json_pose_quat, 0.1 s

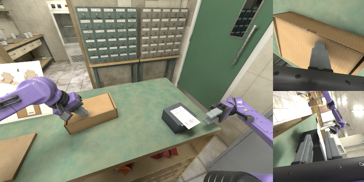R 264 -471 79, 0 100 0, 9 0 100, 29. L 533 44 88, 18 -40 -90, -1 91 -41, 0. Base. Head -25 37. Camera 129 -37 467, 72 -34 -60, -43 -91 0
{"right": {"position": [0.264, -0.471, 0.079], "rotation": [0.029, -0.032, -0.707, -0.706], "gripper": 0.029}, "left": {"position": [0.533, 0.044, 0.088], "rotation": [0.086, -0.025, 0.974, -0.210], "gripper": 0.000}, "base": [0.000, 0.000, 0.000], "head": [-0.439, 0.643]}

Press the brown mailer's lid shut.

{"right": {"position": [0.266, -0.452, 0.077], "rotation": [0.029, -0.032, -0.709, -0.704]}, "left": {"position": [0.533, 0.045, 0.087], "rotation": [0.085, -0.025, 0.974, -0.209]}, "head": [-0.438, 0.643]}
